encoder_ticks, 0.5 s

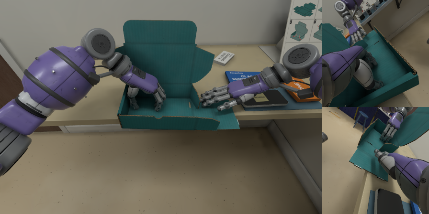R joints 109 56 -81 79 120 -65 -72, 559 -237 746, 2 7 -100, 13 99 7, 30, tips 56 104 74, 27 143 97, 4 153 102, -17 145 98. L joints 92 26 -46 85 83 -86 -47, 551 45 777, 0 0 -100, 3 100 0, 50, tips 15 -14 124, 22 -80 125, 4 -78 125, -12 -80 121. Torso joints 262. Base. Head 0 47. Camera 206 0 1143, 68 0 -73, 0 -100 0
3284,2690,1129,2944,3418,1310,1230,30,56,104,74,27,143,97,4,153,102,-17,145,98,3099,2345,1522,3018,2997,1073,1516,50,15,-14,124,22,-80,125,4,-78,125,-12,-80,121,262,0,0,2048,2046,2583

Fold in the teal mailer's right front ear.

3282,2826,1167,3080,3437,1354,1328,30,56,104,74,27,143,98,4,153,101,-17,145,98,3088,2345,1519,3011,2992,1082,1504,46,15,-17,124,21,-78,125,4,-79,125,-12,-80,121,262,0,0,2048,2046,2583
